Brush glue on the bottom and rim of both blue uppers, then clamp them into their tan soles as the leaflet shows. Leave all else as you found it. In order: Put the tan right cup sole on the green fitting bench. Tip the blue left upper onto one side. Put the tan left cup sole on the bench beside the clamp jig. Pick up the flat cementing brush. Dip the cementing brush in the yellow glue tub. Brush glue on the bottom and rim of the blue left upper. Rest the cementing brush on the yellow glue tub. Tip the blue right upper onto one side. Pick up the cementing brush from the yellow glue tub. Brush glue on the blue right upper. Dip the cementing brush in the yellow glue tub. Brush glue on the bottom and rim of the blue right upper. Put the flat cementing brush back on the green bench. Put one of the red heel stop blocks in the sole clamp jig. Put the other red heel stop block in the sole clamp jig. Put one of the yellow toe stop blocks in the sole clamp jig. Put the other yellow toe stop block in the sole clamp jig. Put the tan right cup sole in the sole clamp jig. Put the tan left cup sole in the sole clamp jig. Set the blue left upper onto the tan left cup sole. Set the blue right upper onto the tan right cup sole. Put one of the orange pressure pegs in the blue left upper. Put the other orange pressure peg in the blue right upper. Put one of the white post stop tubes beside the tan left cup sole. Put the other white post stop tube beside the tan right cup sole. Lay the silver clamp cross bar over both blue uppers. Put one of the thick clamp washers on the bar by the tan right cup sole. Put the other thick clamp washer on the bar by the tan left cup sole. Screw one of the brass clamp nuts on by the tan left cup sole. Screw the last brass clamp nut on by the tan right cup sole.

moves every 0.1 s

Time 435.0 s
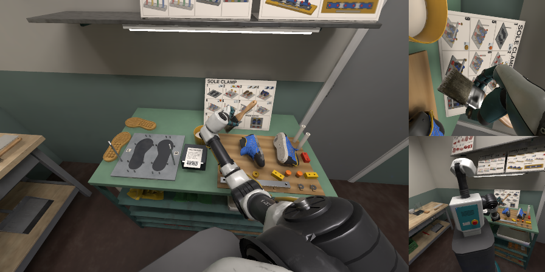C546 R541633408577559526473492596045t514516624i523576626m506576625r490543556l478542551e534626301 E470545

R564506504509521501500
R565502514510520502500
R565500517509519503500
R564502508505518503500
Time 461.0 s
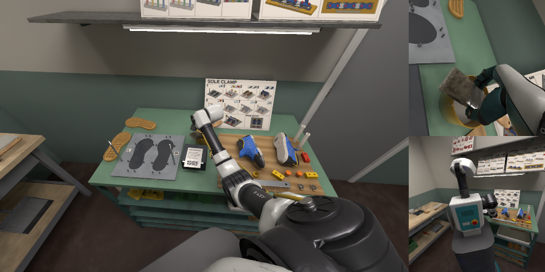C546 R495648404514598511438500579045t515516624i523576625m507576625r490543556l478542551e526620307 E470545

hold
hold
Rt501519497i500491499m499491498
Rt500503500i500498500m500498500
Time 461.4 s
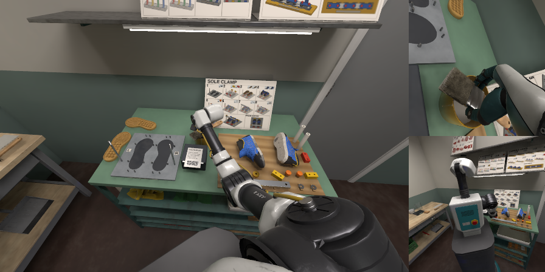C546 R495648404514598511438500579046t515516624i523576625m506576625r490543556l478542551e526620307 E470545

Rt500498500i500502500m500502500
Rt500497500i500504500m500504500
Rt500493500i500508500m500508500r500499501l500499501
Ri500507500r500500503
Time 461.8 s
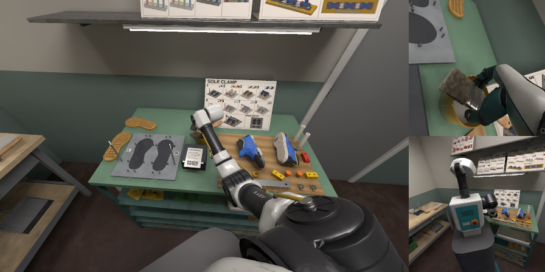C546 R495648404514598511438500579057t515510625i523582626m507582626r490543556l478541551e526620307 E470545

Rt500497500i500503500m500503500r500499505l500499504
Rt500501500r500497505l501499504
Rr500498506l501499506
Rr500500503
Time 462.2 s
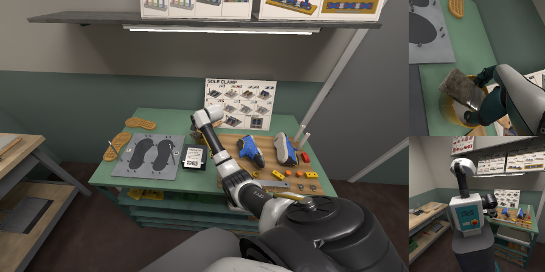C546 R495648404514598511438500579059t515509625i523584626m507584626r490540563l479540557e526620307 E470545

R500497499500501501500r500501503l500499504
R501498499498501503500r500500502l500500502
R502499499496500505500
R503499500495500506500r500499501
